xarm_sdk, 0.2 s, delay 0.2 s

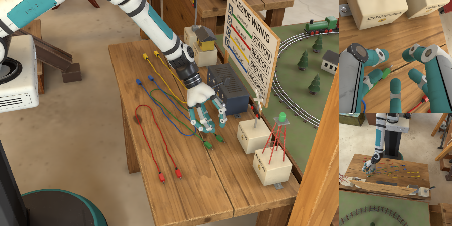R 703 -198 90, 31 -55 -77, -92 -38 -9, 43, tips 0 -30 147, 29 -9 147, 18 24 147, -17 24 147, -29 -9 147. Base. Camera 293 -1124 997, 20 73 -65, 96 -27 0
arm.set_servo_cartesian([702.7, -197.8, 90.5, -173.0, -38.9, -71.7])
arm.set_gripper_position(234)
arm.move_thumb(0.0, -29.6, 146.5)
arm.move_index(28.5, -8.8, 146.8)
arm.move_middle(17.5, 24.4, 146.9)
arm.move_ring(-17.3, 23.9, 146.7)
arm.move_little(-28.6, -9.2, 146.6)
base.move(0.0, 0.0, 0.0)

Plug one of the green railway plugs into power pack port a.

arm.set_servo_cartesian([704.4, -197.8, 76.3, -166.8, -36.3, -91.1])
arm.set_gripper_position(235)
arm.move_thumb(0.0, -29.7, 146.5)
arm.move_index(28.8, -8.9, 146.9)
arm.move_middle(18.0, 24.0, 147.0)
arm.move_ring(-18.1, 24.1, 146.9)
arm.move_little(-28.9, -9.7, 146.9)
base.move(-0.1, -0.2, 0.0)
